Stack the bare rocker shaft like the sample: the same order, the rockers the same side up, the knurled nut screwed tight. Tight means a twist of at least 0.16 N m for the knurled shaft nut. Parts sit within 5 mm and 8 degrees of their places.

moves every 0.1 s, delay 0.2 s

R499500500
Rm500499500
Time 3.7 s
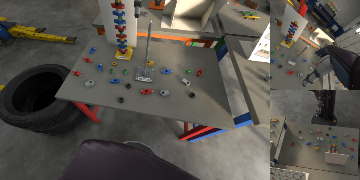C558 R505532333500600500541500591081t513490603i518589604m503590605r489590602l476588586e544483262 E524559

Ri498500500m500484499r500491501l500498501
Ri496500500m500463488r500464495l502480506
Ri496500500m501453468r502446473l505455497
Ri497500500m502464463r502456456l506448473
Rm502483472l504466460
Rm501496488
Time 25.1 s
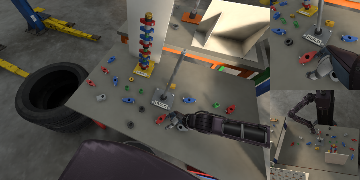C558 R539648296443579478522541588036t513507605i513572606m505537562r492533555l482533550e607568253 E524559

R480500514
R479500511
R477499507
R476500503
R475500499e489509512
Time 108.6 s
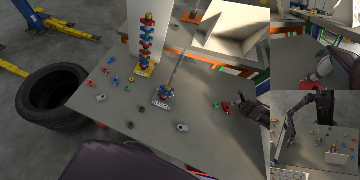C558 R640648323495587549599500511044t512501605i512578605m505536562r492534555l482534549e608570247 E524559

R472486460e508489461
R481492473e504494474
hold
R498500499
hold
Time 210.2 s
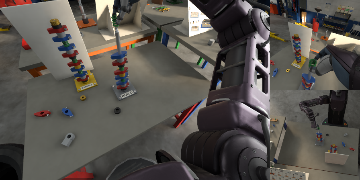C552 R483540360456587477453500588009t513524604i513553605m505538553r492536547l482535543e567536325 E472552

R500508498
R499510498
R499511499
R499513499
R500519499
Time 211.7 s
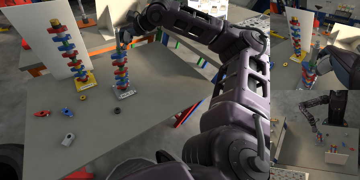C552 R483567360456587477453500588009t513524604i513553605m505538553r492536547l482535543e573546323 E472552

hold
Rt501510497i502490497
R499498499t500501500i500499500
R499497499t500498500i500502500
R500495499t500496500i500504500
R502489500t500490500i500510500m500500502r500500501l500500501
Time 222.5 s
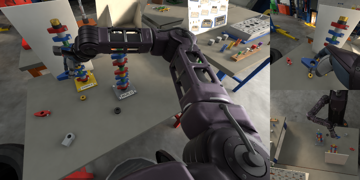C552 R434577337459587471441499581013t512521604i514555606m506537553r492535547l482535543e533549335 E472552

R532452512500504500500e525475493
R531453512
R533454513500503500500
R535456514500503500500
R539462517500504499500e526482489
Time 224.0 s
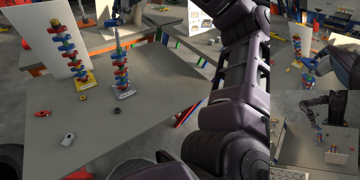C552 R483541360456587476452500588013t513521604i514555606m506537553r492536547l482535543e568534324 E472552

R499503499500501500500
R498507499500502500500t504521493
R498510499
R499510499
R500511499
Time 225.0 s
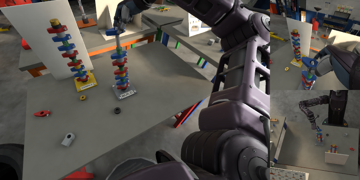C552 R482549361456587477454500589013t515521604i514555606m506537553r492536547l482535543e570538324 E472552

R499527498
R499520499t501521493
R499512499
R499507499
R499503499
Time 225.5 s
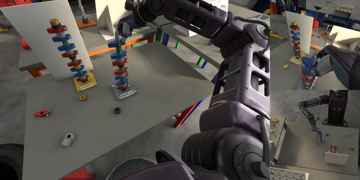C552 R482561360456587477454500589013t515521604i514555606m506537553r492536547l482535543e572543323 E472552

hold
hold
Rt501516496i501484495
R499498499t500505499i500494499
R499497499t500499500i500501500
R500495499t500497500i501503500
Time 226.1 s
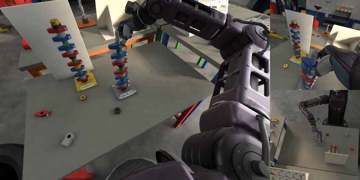C552 R482562361456587477454500589013t515521604i514555606m506537553r492536547l482535543e572543323 E472552

R502489500t500496500i501505500
R505483502t500484499i501518499m500499504r500500501l500500502e503492497
R513477505t499476500i500525500m500500505r500499505l500499503
R520475508t499481500i499520499m500500506r500499504l500498505
R525479504500497500500t499490500m500500505r500499506l500499503
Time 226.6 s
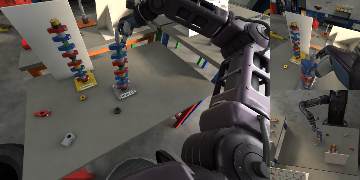C552 R483559361456587477454500589023t514514604i514563606m506537554r492536547l482535543e572542323 E472552

R526486495500493500500i499502499m500499504l500500503
R526495477500490500500t499500500r500499504
R523502460500489500500r500500502
R510511450500488500500m500500501l501500501
R494519449500488500500l501499501
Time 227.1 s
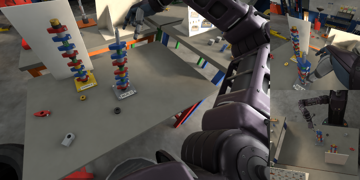C552 R495551360457587474447500585052t513495605i513583605m506536561r492534554l481533548e578541319 E472552

R477524454500489500500
R467527459499490500500
R461529464499491500500e487501512
R459530467499492500500e481499516
R458529470500493500500
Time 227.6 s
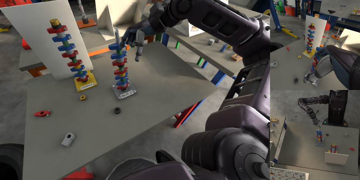C552 R492559338463587467433499574051t513496605i513583605m506536562r492534555l482533550e584545315 E472552

R457529472500494500500
R457530474500494500500
R457531475500494500500
R457532475500495500500
R457532476500496500500
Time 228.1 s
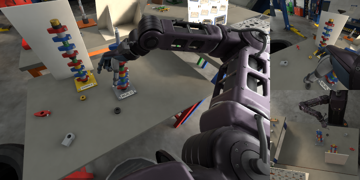C552 R472574324467587462425500566051t513496605i513583605m506536562r492534555l482533550e571546325 E472552

R458533476500496501500e454514516
R459535477500496501500
R460537477500497500500
R461538478501498500500
R464540478
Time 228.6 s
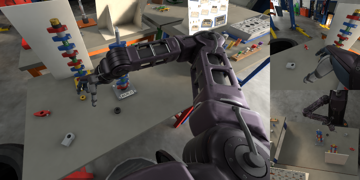C552 R452590312470586459419500559051t513496605i513583605m506536562r492534555l482533550e549552334 E472552

R467543479501499501500
R470546480500498500500
R474546482500498500500
R481541487500497500500e479527491
R489533492501497500500e489519493
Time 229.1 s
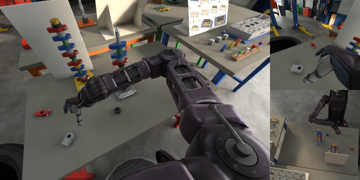C552 R435610301472586458417500556051t513496605i513583605m506536562r492534555l482533550e529568334 E472552

R495519497501498500500e496510496
R499508499e499505498
hold
hold
hold
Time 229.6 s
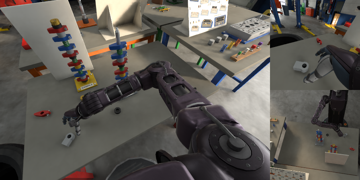C552 R429624297474587457415500552051t513496605i513583605m506536562r492534555l482533550e523577331 E472552

R509504480
R519509460
R525512446e506533487
R524513449e504530487
R515517466
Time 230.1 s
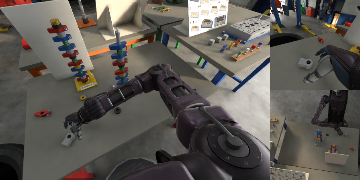C552 R433625291474587458415500553051t513496605i513583605m506536562r492534555l482533550e524581329 E472552

R505520484
R493515496
R485507498
R480501499
R479500501
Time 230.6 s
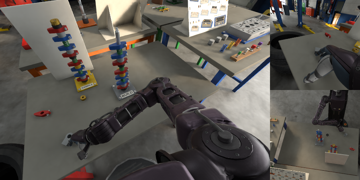C552 R438633277474587458415500553051t513496605i513583605m506536562r492534555l482533550e524592324 E472552

R480499505
R481499508
R483499511
R485500513e491491503
R487500515e494490504
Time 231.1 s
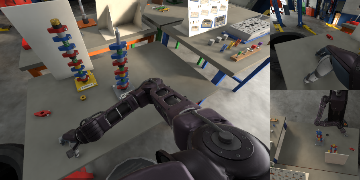C552 R429633279474587458415500553051t513496605i513583605m506536562r492534555l482533550e517591323 E472552

R490500517e497490505
R493500518e500491505
R496499518
R498491511
R500483505
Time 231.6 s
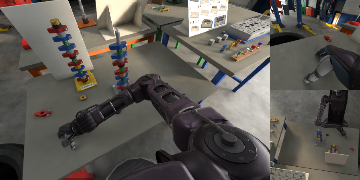C552 R423633286474587458415500553051t513496605i513583605m506536562r492534555l482533550e514587325 E472552

R501480511
R501483524
R501486533
R501488532e509477510
R501492520e506485506
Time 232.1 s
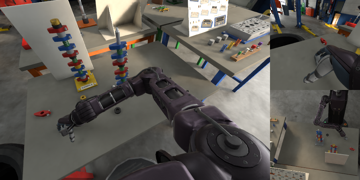C552 R423627293474587458415500553051t513496605i513583605m506536562r492534555l482533550e516580329 E472552

Re502492503
hold
hold
hold
hold
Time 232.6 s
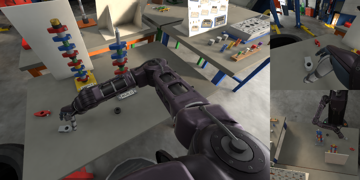C552 R424623302474587458415500553051t513496605i513583605m506536562r492534555l482533550e518574331 E472552

hold
hold
R500501498
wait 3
R498504485
R497508472
R496512462
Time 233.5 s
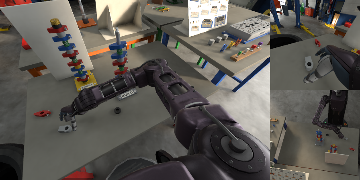C552 R424624302474587458415500553051t513496605i513583605m506536562r492534555l482533550e518574331 E472552

R497513464
R498517475
R498519490
R496515504
R494507510e497496501
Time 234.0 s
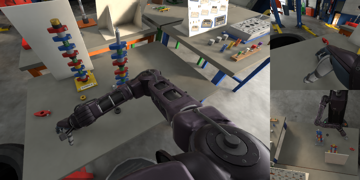C552 R423629288474587458415500553051t513496605i513583605m506536562r492534555l482533550e514584326 E472552

R493501513
R494500515
R496500516
R498498515
R499490508
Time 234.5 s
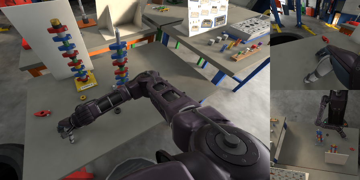C552 R420633292474587458415500553051t513496605i513583605m506536562r492534555l482533550e513584326 E472552

R500483504
R500480512
R501483525
R502486534e508475510
R502488533e507475509
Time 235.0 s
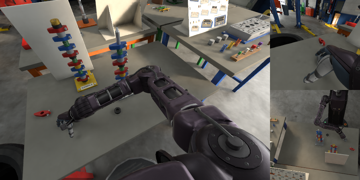C552 R420628298474587458415500553051t513496605i513583605m506536562r492534555l482533550e514579329 E472552

R501492521e505482506
R500496509
hold
R500500499500500500500
hold
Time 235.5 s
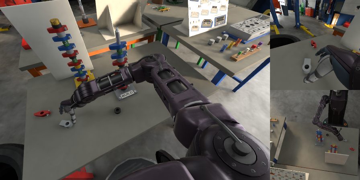C552 R421623310474587457415500553051t513496605i513583605m506536562r492534555l482533550e516570332 E472552

R496504496500497500500t500504500i500494500
R490510493500491500500
R486516490500487500500t500504500i500495500
R487520491500485500500t500504500i500496500
R491519494500487500500t500504500
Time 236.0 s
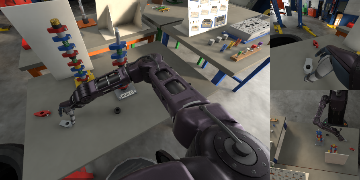C552 R419626308477586455411500546045t513499605i513577605m506536562r492534555l482533550e514569331 E472552

R495514498501491500500t500502500i500499500
R498509499501495500500t500505500i500493500m500500499e493501497
Rt500501500i499500500m499500500e498499499
R500501499500499500500t500506500i500494500m500500499
Rt500499500i500503500m500500501
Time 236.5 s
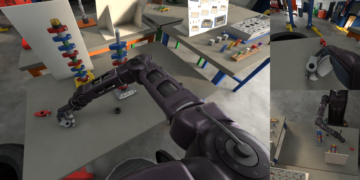C552 R416633307484587452405500531037t513504605i513572605m506536562r492534555l482533550e506568329 E472552

hold
hold
Rt500503500i500495500
Ri500495500
Ri500495500
Rt500503500i500495500
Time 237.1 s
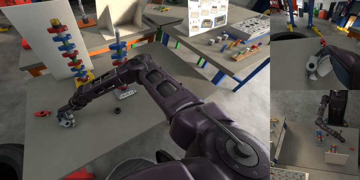C552 R416633307485587452405500531037t513505605i513573605m505536563r492534555l482533550e505568329 E472552

Rt500499500i500499500
Rt500507499i500492499m500500499r500500499
Rt501516498i501485498m500500497r500500497l500500498
Rt501522497i502480496
R499499499m500500497l501500498
R499496499t501523496i502477495m500500497r500500498l501501498
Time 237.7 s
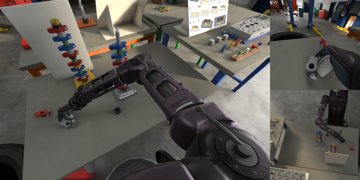C552 R416633307485587452405500531031t513508604i512567605m505536562r492534554l482533549e505568329 E472552

R499491499r500500498
R500484499m500500497r500500498l500500498
R500478500r500500498l500500498
R502471501500502501500
R505466503500504500500i504478496m500500498r500500498l500500498e510473507
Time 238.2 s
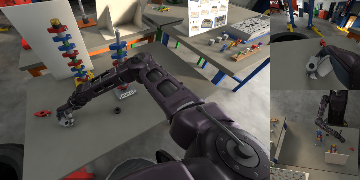C552 R416630307485587452405500531030t513509604i511567605m505536557r492534551l483533546e506566329 E472552

R512458509500504500500e516469508
R518452515e525467509
R523448521500501500500i502477495m500501498r499501499l500501499
R526451522
R527448523500502500500
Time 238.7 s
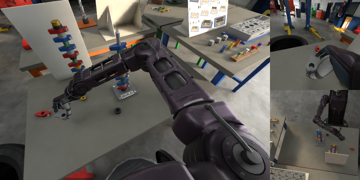C552 R420614311482587453406500535030t512510604i513567605m505536554r492534548l482533544e513555333 E472552

R527449522500503500500
R526448520500506500500r500501499l500501500e534473499
R525447519500508500500e532470496
R524445517500512500500
R523445516499515499500
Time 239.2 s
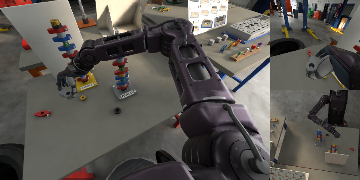C552 R432589322480587454408499540030t512510604i512567605m505537553r491535548l482534543e529542335 E472552

R525446517499517499500
R527449518500518500500
R531452522500518500500e531475486
R534457525500517500500
R537463529500516499500
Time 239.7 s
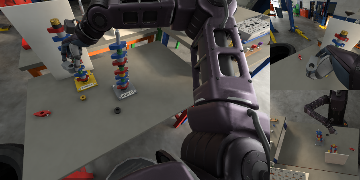C552 R444562331469586460421500562030t512510604i512567605m505537553r491536547l482535543e544527330 E472552

R540470532500514499500
R542475534500512500500
R544480536500511500500e528503489
R545484537501511500500
R543488536500512499500
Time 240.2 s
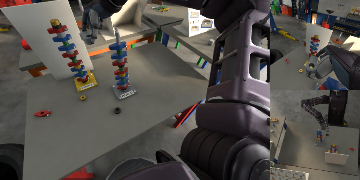C552 R463545346460586469440500580030t512510604i512567605m505537553r491536547l482535543e559523325 E472552

R533494527500512499500
R522499518500510499500
R510501508501506500500
hold
hold
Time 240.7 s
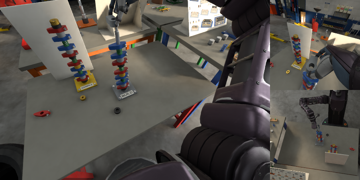C552 R481541362455586477456500590030t512510604i512567605m505537553r491536547l482535543e568525321 E472552

hold
R498503498500502499500
R498506498
R498509498500502500500
R499510499
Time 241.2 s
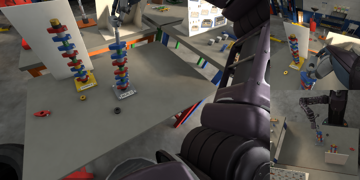C552 R481542363454587479459500591030t512510604i512567605m505537553r491536547l482535543e569525321 E472552

R499511499
R499512499
R499518498e504504499
R500522499
R500525499
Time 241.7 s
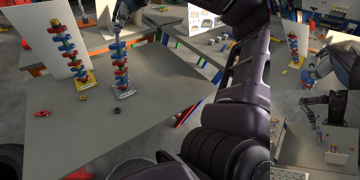C552 R481547363454586480460500592030t512510604i512567605m505537553r491536547l482535543e570527321 E472552

R499522499
R499516498
R499509499
hold
hold
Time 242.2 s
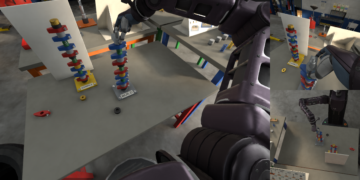C552 R481557363454586480460500592030t512510604i512567605m505537553r491536547l482535543e571531321 E472552

hold
Rt501517498i502483497
R500498498t500506500i501494500
R500497498t500499500i500501500
R500495499t500497500i500503500
R502489500t501495500i500505500
R505483502t501491500i500509500m500499504r500500503l501498502
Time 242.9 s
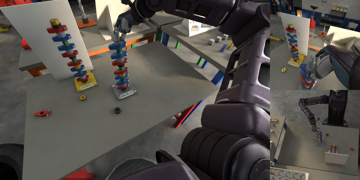C552 R481557363454586480460500592033t512508605i512569605m505537553r491536547l482535543e572531321 E472552

R513477505t500494500i500507500m500500505r500499503l501498503
R519473508t500497500m500500506r500500504l500499505
R516471507m500500505r500500503l500499503
R505470504m500500504r500500503
R483471497m500500503l500500501e485481502
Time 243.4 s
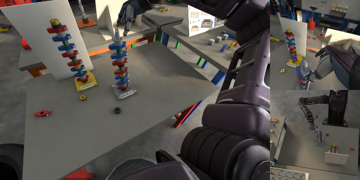C552 R487548365454586480460500592044t512500605i512577605m505537558r491535551l482533547e573530320 E472552

R464474490r500500502l500500501
R451488483l500500501
R448506479l501500501
R450522478r500499501l501500501
R454530478e474494508
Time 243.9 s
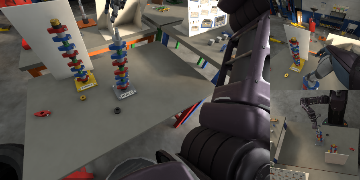C552 R474538362454587480460500592044t512501605i512577605m505537562r492535554l482533549e564522321 E472552

R456535478l500500501
R458537478500501500500r500499501
R458540479
R460540480
R461541480
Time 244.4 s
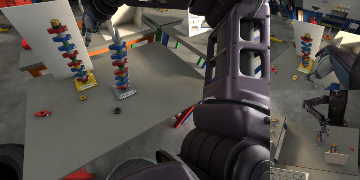C552 R452554352454587480460500592044t512501605i512578605m505537562r492534555l482533550e550519326 E472552

R461541480e461508507
R461541480
R460541480
R461541480500501500500
R460541480
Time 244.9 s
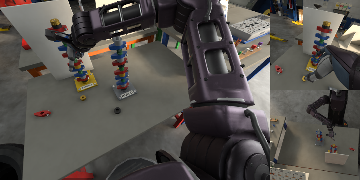C552 R433574343454587480460500592044t512501605i512578605m505537562r492533556l482533550e532523330 E472552

R460541481e454524498
R460541481501501500500
R460540481501502500500
R459540481
R459539482e455532484
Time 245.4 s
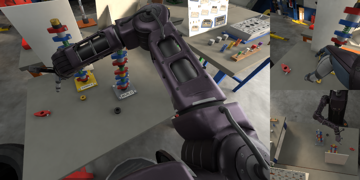C552 R414594333454587480461501592044t512501605i512578605m505537562r492533556l482533550e510535330 E472552

R460540482e459534481
R461541483501502501500
R463541484e468555476
R472536488e477553478
R484530494500501500500e487543483
